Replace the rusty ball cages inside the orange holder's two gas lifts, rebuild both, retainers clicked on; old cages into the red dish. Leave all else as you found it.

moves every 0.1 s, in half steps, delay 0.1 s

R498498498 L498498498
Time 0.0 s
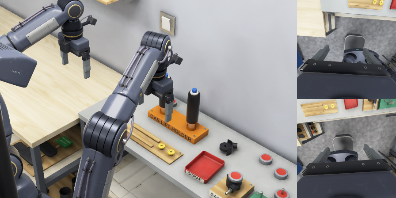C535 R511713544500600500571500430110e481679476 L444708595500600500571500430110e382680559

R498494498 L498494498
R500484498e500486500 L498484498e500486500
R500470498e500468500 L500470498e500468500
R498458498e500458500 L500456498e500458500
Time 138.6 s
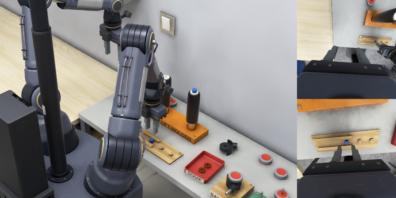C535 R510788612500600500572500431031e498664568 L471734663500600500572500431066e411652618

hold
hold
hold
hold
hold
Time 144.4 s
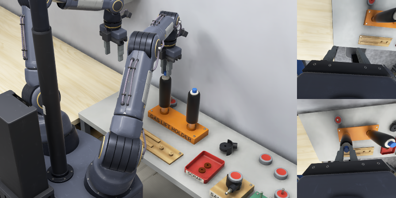C535 R523748655500600500572500431017e502676580 L471734663500600500573500431066e411652618

R500510498
R500506498
hold
hold
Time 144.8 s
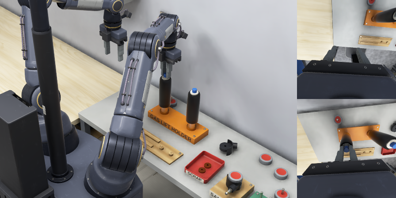C535 R523750655500600500572500431017e502676580 L471734663500600500573500431066e411652618

R500500498500500500512
hold
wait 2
R500498496
hold
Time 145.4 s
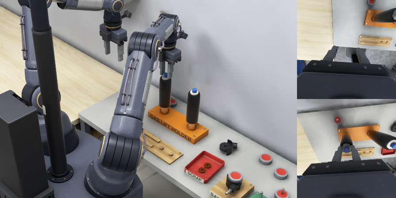C535 R523750655500600500572500431029e502677580 L471734663500600500573500431066e411652618

R500494496
R500486496
R498478496
R498478498
R500482498
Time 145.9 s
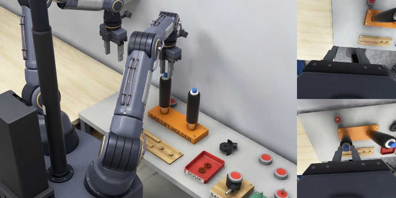C535 R523747654500600500572500431029e502676580 L471734663500600500573500431066e411652618

R500492496
hold
hold
R500498498502500500471
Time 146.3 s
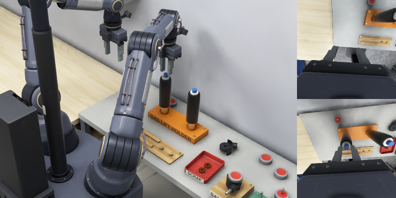C535 R523746654500600500572500431029e502676580 L471734663500600500573500431066e411652618

hold
hold
hold
hold
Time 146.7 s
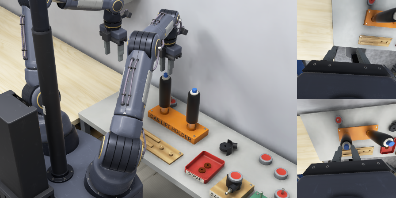C535 R523746655500600500572500431029e502675579 L471734663500600500573500431066e411652618

hold
hold
hold
R500502496e494504506
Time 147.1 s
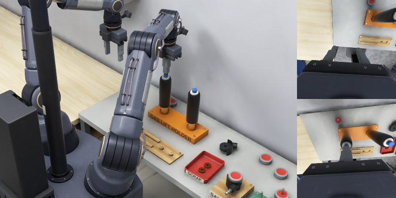C535 R523746655500600500572500431000e502675579 L471734663500600500573500431066e411652618

R498508496
R498514498
R500518498
R500522498
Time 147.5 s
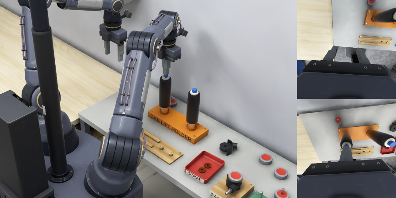C535 R523747654500600501572500431000e501675580 L471734663500600500573500431066e411652618

R500530498
R500532498
hold
hold
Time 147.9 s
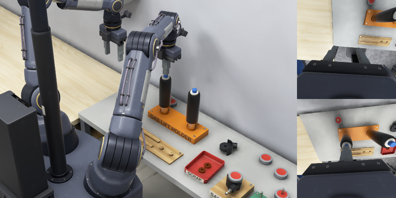C535 R523747654500600501572501431000e501675580 L471734663500600500573500431066e411652618

R500516498
R500498498
R500464494
R499430484500500500500
R491426457
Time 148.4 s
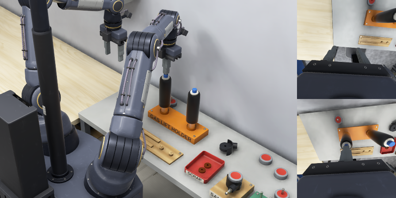C535 R523743654500600500572500431000e501674578 L471735663500600500573500431066e411652618

R487440431500500500540
R486456413500500500540
R486466405500500500540
R484472405500500500540
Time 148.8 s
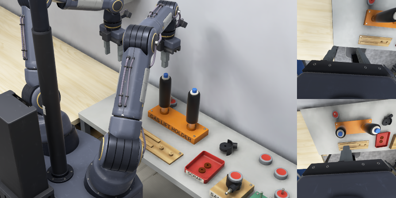C535 R521732642500600500572500431000e499663566 L471734663500600500572500431066e411652618

R486474415500500500540
R488478433500500500540
R493486455498500500540
R497494478498500500540
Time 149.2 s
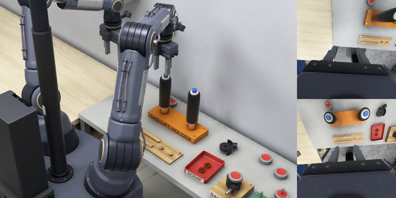C535 R518726624500600501573501431053e498652549 L471734663500600500573500431066e411652618

R499498492498500500540
R498500498500500500528
hold
R500498496
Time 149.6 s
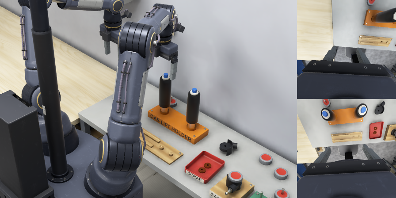C535 R518726621500600500572500431110e498652546 L471734663500600500573500431066e411652618

hold
hold
hold
hold
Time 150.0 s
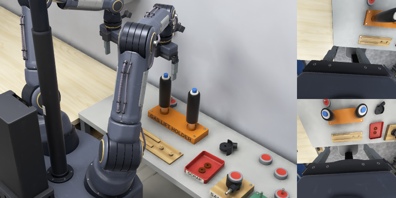C535 R518726621500600500573500431110e498652546 L471734663500600500573500431066e411652618

hold
hold
hold
hold
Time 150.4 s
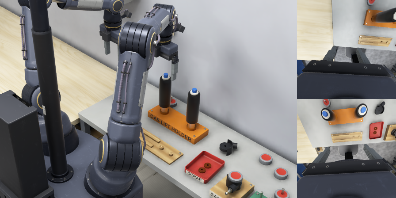C535 R518726621500600500573500431110e498652546 L471734663500600500573500431066e411652618

hold
hold
hold
hold
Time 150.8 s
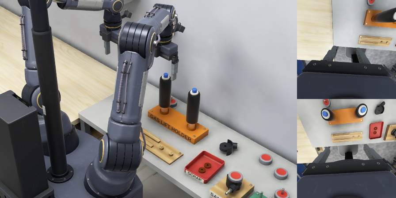C535 R518726621500600500573500431110e498652546 L471734663500600500573500431066e411652618

done
